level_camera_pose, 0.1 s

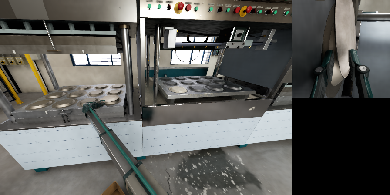R -480 518 957, 21 24 95, 5 -97 24, 24. Base. Camera 1420, 0 43 90, 100 0 0
R380630489521524595505403524024 B500500500

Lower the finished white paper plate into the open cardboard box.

R381629492521524595505403524000
